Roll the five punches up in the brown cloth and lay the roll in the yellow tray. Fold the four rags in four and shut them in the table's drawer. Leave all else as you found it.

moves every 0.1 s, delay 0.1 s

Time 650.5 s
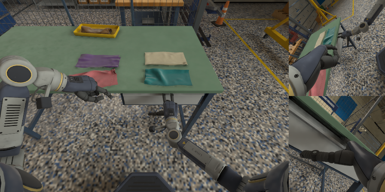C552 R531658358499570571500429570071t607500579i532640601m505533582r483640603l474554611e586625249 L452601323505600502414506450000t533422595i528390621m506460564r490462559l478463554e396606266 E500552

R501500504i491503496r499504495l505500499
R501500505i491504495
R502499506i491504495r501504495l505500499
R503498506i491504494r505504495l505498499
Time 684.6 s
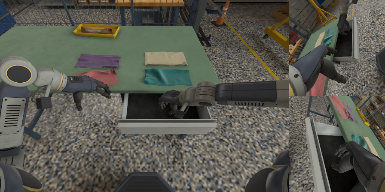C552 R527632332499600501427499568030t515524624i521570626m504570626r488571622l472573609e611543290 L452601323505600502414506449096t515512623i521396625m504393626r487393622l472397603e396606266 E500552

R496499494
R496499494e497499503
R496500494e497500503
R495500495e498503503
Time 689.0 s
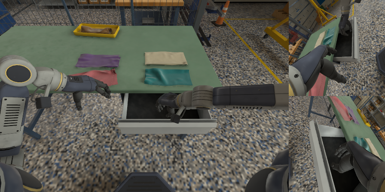C552 R524632329499600501427499568030t515524624i521570626m504570626r488571622l472573609e612547290 L452601323505600502414506449096t515512623i521396625m504393626r487393622l472397603e396606266 E500552

Re511538489
R500500499e510539488
Re506540488
Re503542487
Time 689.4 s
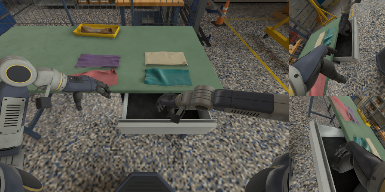C552 R524632329499600501427499568030t515524624i521570626m504570626r488570622l472573609e616563285 L452601323505600502414506449096t515512623i521396625m504393626r487393622l472397603e396605266 E500552

Re500541487
Re497540487
Re493541487
Re491540487
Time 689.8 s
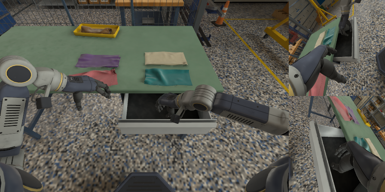C552 R524632329499600501427499568030t515524624i521570626m504570626r488570622l472573609e615581279 L452601323505600502414506449096t515512623i521396625m504393626r487393622l472397603e396605266 E500552

Re493526491
hold
hold
hold
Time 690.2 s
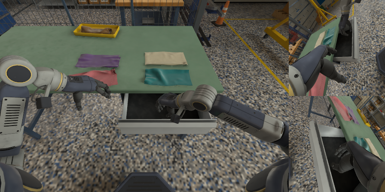C552 R524632329499600501427499568030t515524624i521570626m504570626r488570622l472573609e614588276 L452601323505600502414506449096t515512623i521396625m504393626r487393622l472397603e396605266 E500552

hold
R500500499500499500500
R502500499500497500500
R504500501500494500500
R505501503500492500500
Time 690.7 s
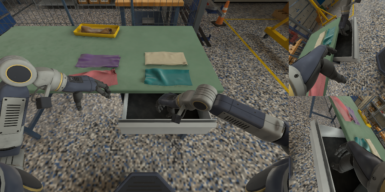C552 R525632330499600501423499563030t515524624i521570626m504570626r488570622l472573609e614587276 L452601323505600502414506449096t515512623i521396625m504393626r487393622l472397603e396605266 E500552

R506502504500490500500
R508502504500488500500
R508501504500487500500
R507502504500488500500
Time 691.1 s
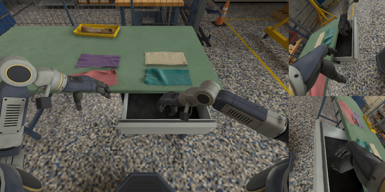C552 R528633331499600500414499551030t515524624i521570626m504570626r488570622l472573609e616584276 L452601323505600502414506449096t515512623i521396625m504393626r487393622l472397603e396605266 E500552

R506503503500488501500
R504506501500487501500
R502508499500487500500
R500509498500487500500
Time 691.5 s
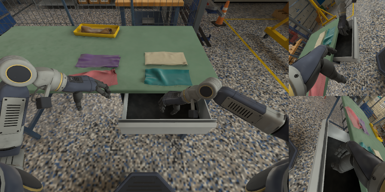C552 R529636332498600500405499531030t515524624i521570626m504570626r488570622l472573609e615585277 L452601323505600502414506449096t515512623i521396625m504393626r487393622l472397603e396605266 E500552

R500509498500487500500
R500509497500488500500
R500509497500488500500
R500509497500488500500e495501507
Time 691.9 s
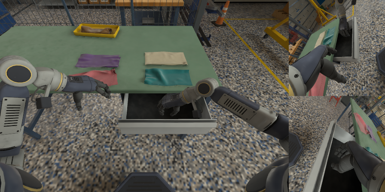C552 R529640332498600500401498512030t515524624i521570626m504570626r488570622l472573609e613587278 L452601323505600502414506449096t515512623i521396625m504393626r487393622l472397603e396605266 E500552

R500508498500489500500
R501506498500491500500
R500504498500493500500
R500502499500496500500
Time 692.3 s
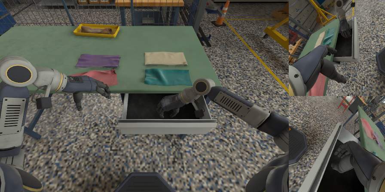C552 R529643331498600499400498500030t515524624i521570626m504570626r488570622l472573609e611588281 L452601323505600502414506449096t515512623i521396625m504393626r487393622l472397603e396606266 E500552

hold
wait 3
R500500499
R500500497
R500500495
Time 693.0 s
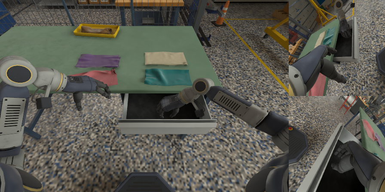C552 R529643330498600499400498499030t515524624i521570626m504570626r488570622l472573609e611588281 L452601323505600502414506449096t515512623i521396625m504393626r487393622l472397603e396606266 E500552

R500499494
R500499493
R500500493
R500500493
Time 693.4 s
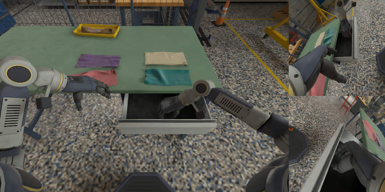C552 R529643328498600499400498499030t515524624i521570626m504570626r488570622l472573609e612589279 L452601323505600502414506449096t515512623i521396625m504393626r487393622l472397603e396606266 E500552

R500499493
R500499492
R500500492
R500500491
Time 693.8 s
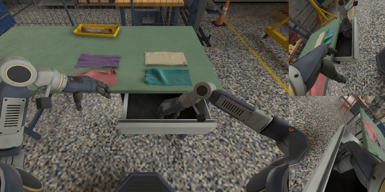C552 R529643326498600499400498500030t515524624i520570625m504570626r488570622l472573609e612589277 L452601323505600502414506449096t515512623i521396625m504393626r487393622l472397603e396606265 E500552

R500499491
R500499492
R500500494i501500500
hold
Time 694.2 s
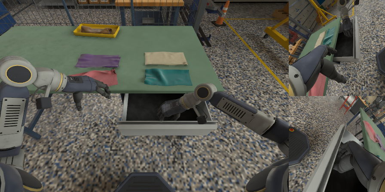C552 R529643324498600499400498500031t515524624i520570625m504570626r488570622l472573609e613589276 L452601323505600502414506449096t515512623i521396625m504393626r487393622l472397603e396606266 E500552

Ri502500500
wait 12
Ri501499500
hold
hold
Ri500499499
hold
hold
Ri501500500
hold
Ri501500501
hold
Ri501500501
Ri501500500
hold
hold
R500499495
R500499492e502497499
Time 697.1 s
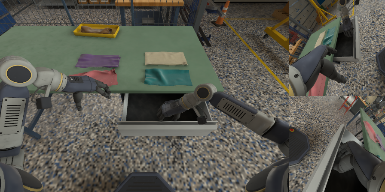C552 R529643324498600499400498500031t515524624i521570625m504570626r488570622l472573609e613589275 L452601323505600502414506449096t515512623i521396625m504393626r487393622l472397603e396606265 E500552

R500500489
R500499488
R500499488
R500500489i501499500
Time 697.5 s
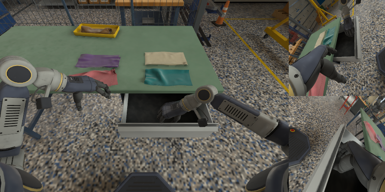C552 R530643321498600499400498500031t515524624i521570625m504570626r488570622l472573609e615589273 L452601323505600502414506449096t515512623i521396625m504393626r487393622l472397603e396606265 E500552

R500500492
R500499495
hold
hold
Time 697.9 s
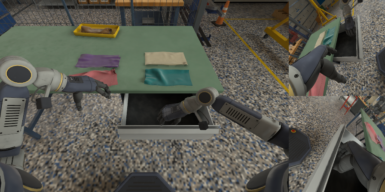C552 R529643319498600499400498500031t515524624i521570625m504570626r488570622l472573609e615589272 L452601323505600502414506449096t515512623i521396625m504393626r487393622l472397603e396606266 E500552

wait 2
R500500494
R500500491
R500499489
R500499488
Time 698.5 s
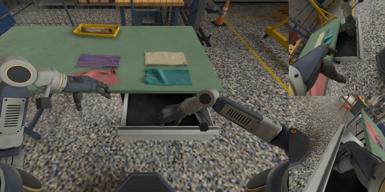C552 R530643316498600499400498500031t515524624i521570625m504570626r488570622l472573609e615589271 L452601323505600502414506449096t515512623i521396625m504393626r487393622l472397603e396606265 E500552

R500500488
R500499489
hold
hold
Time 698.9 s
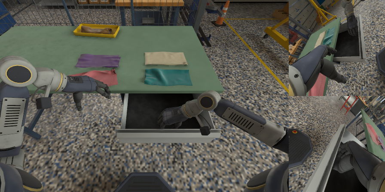C552 R530643314498600499400498500031t515524624i521570625m504570626r488570622l472573609e616589269 L452601323505600502414506449096t515512623i521396625m504393626r487393622l472397603e396606266 E500552

R500500497
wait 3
R500499494
R500499491
R500500488e503497497
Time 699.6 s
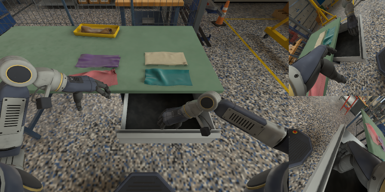C552 R530643313498600499400498500031t515524624i521570625m504570626r488570622l472573609e617589268 L452601323505600502414506449096t515512623i521396625m504393626r487393622l472397603e396606265 E500552

R500500488
R500499489
R500499490
R500500492
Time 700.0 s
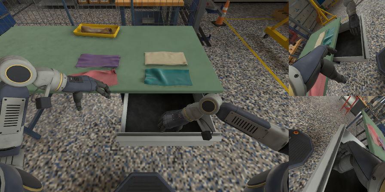C552 R530643309498600499400498500031t515524624i521570625m504570626r488570622l472573609e618588266 L452601323505600502414506450096t515512623i521396625m504393626r487393622l472397603e396605266 E500552

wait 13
Ri501499499
hold
hold
Ri501501500
hold
Ri501501501
hold
hold
hold
hold
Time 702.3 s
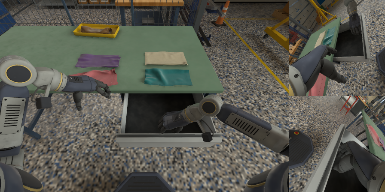C552 R530643309498600499400498500030t515524624i521570625m504570626r488570622l472573609e618588266 L452601323505600502414506449096t515512623i521396625m504393626r487393622l472397603e396605266 E500552

hold
hold
hold
hold
hold
hold
hold
Ri501499500
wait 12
R499490503t500493500i500507500m500507500r500506500l500506500 L502501507500504501500t500486502i500508501m500509500r500509500l500507504
R498481509i500508500 L504502516500509501500t500483502i500512501m500512500r500512500l500510505
R495473513 L505504523500513501500t500484501m500511500r500511499l500510505
R491469512i500502500 L505505527500515501500t500489500i500505498m500511500r500511500l500511503
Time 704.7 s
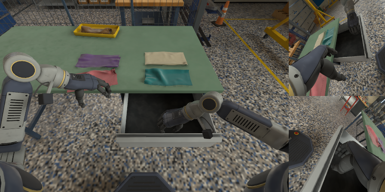C552 R529638312498600499400498499042t515519624i521576625m504576626r487576622l472578609e617586271 L453602328504600502410505458079t515498625i521407627m504403626r487403622l472405607e396602272 E500552

R488466511i500499500e496483524 L505505528500516501500t500489500i500506499m500511500r500511500l500511501
R487466510e495481525 L505504527500516501500t500494500i500510500m500512500r500512500l500511500
R487466510 L505504527501515501500t500496500i500511500m500512500r500512500l500504500
R488467510 L505504527501515501500t500497500i500510500m500505500r500505500l500503500
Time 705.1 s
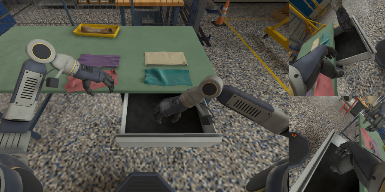C552 R524623317499600499400499499044t515517624i521576625m504577626r487576622l472579609e615578281 L455604340503600500402503481056t515487625i521416626m504417626r487417622l472419609e399596284 E500552

R490470508 L505504524500513501500i500504500m500505500r500505500e508482523
R491476506 L504503519500511500500t500497500i500503500
R495487503 L502501510501506500500t500500499m500501500
Lt500493499i500505499m500502499
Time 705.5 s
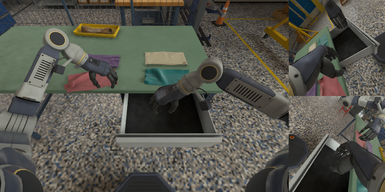C552 R519611320498600499400498499044t515517624i521576625m504577626r487576622l472579609e612574287 L457606350502600499400502499047t515485625i521423626m504423626r487423622l472421609e402590292 E500552

R500499499 Lt500498500i500501500m500501500
Lt500495500i500503500m500502500
Lt500502500i500498500m500500501 B500499500
Lm500499500 B504493500
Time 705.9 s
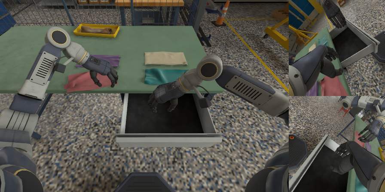C552 R519611320498600499400498499044t515517624i521576625m504577626r487576622l472579609e612574287 L457606350502600500400502499040t515480624i521426625m504424626r487423622l472421609e402590292 E500552

Lt500502500m500499500 B511482500
B518470500
B524460500
B528453501
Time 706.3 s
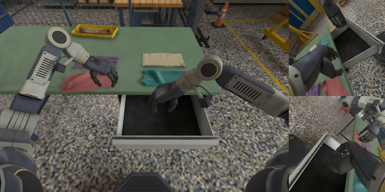C552 R520611321499600499400499499044t515517624i521576625m504577626r487576622l472579609e616574289 L458606351503600500400503499044t515483624i521424625m504423626r487423622l472421609e406590294 E500552

B530450501
B529450501
B527454500
B523461500
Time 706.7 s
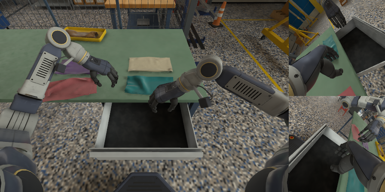C552 R519611320498600499400498499044t515517624i521576625m504577626r487576622l472579609e614574288 L457606350502600500400502499044t515482624i521424625m504423626r487423622l472421609e404590293 E500552

B517471500
B510483500
hold
hold
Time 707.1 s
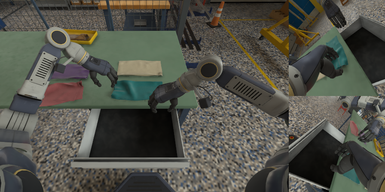C552 R518611320498600499400498499044t515517624i521576625m504577626r487576622l472579609e611573286 L456606350502600500400502499044t515482624i521424625m504423626r487423622l472421609e400590290 E500552

hold
hold
R503501501500500500500
hold
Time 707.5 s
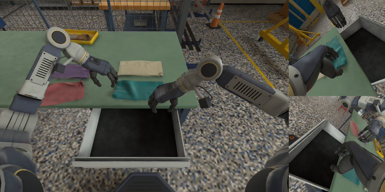C552 R519611321498600499400498499044t515517624i521576625m504577626r487576622l472579609e613574287 L457606350502600500400502499044t515482624i521424625m504423626r487423622l472421609e402590292 E500552

hold
hold
R499500499 L500500499
R499500500 L502500500
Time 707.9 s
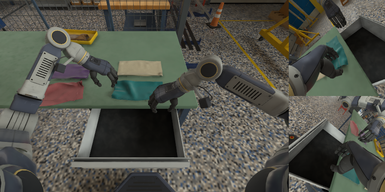C552 R519611320499600499400499499044t515517624i521576625m504577626r487576622l472579609e612574287 L457606350502600500400502499044t515482624i521424625m504423626r487423622l472421609e402590292 E500552

R499500501 L503501500
R499500501 L502501500
R498501501 L502501500
L502500500
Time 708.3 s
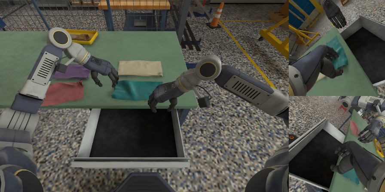C552 R519611321499600499400499499044t515517624i521576625m504577626r487576622l472579609e612574288 L458607351502600500400502499044t515482624i521424625m504423626r487423622l472421609e403590292 E500552

R498500501 L502500501
R498500501 L503501501
R497501501 L503501501
R498501501 L503501500
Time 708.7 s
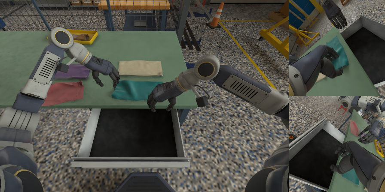C552 R518612322499600499400499499044t515517624i521576625m504577626r487576622l472579609e611574289 L459607351502600500400502499044t515482624i521424625m504423626r487423622l472421609e403590293 E500552

R498501502 L503501501
R498500502 L503501501
R497500502 L504501501
R497501501 L504501501
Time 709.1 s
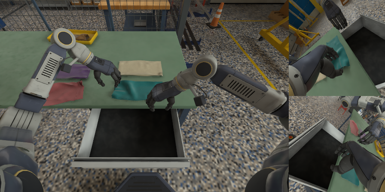C552 R517612323499600499400499499044t515517624i521576625m504577626r487576622l472579609e610574290 L460608352502600500400502499044t515482624i521424625m504423626r487423622l472421609e404590293 E500552

R497501501 L504501501
R497501502 L504502501
R497501503 L504502501
R497501503 L504502501
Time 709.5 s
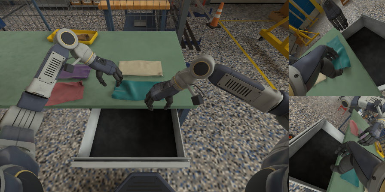C552 R515613324499600499400499499044t515517624i521576625m504577626r487576622l472579609e609574291 L462609353502600500400502499044t515482624i521424625m504423626r487423622l472421609e405590294 E500552

R497501502 L504501501
R497501502 L505501502
R497501502 L505502502
R497501503 L504502501
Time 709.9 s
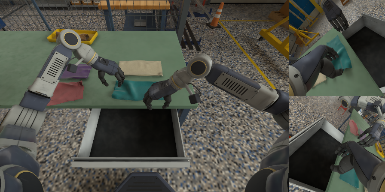C552 R514614326499600499400499499044t515517624i521576625m504577626r487576622l472579609e607575293 L464610354502600500400502499044t515482624i521424625m504423626r487423622l472421609e407590295 E500552

R497502503 L504502501
R496501502 L505501502
R496501502 L505501502
R497501503 L504502501
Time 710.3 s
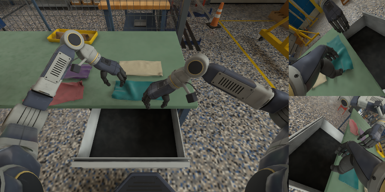C552 R512615327499600499400499499044t515517624i521576625m504577626r487576622l472579609e606575294 L466611356502600500400502499044t515482624i521424625m504423626r487423622l472421609e408590296 E500552

R497501503 L504502501
R497501502 L504502501
R497501502 L504501501
R497501503 L505501501
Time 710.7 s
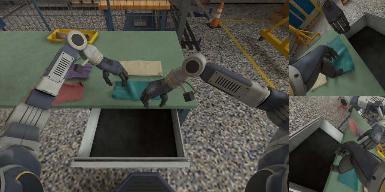C552 R511615329499600499400499499044t515517624i521576625m504577626r487576622l472579609e604575295 L468612356502600500400502499044t515482624i521424625m504423626r487423622l472421609e409591297 E500552

R496501503 L505502502
R496501502 L504502502
R497501502 L504502501
R497501502e497497504 L505501501
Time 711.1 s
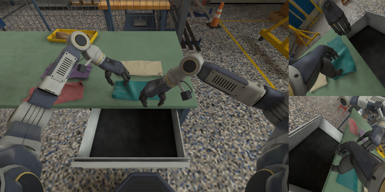C552 R509616330499600499400499499044t515517624i521576625m504577626r487576622l472579609e603576297 L470613358502600500400502499044t515482624i521424625m504423626r487423622l472421609e410591298 E500552

R497501502 L505501501
R497501503 L504501502
R497502503 L504502502
R496502502 L504502501
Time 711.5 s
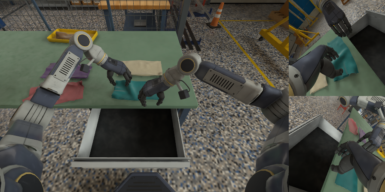C552 R508616332499600499400499499044t515517624i521576625m504577626r487576622l472579609e601575298 L471613359502600500400502499044t515482624i521424625m504423626r487423622l472421609e412590299 E500552

R497501502 L504502501
R497501502 L505502501
R497501503 L505502501
R497501503 L504501502
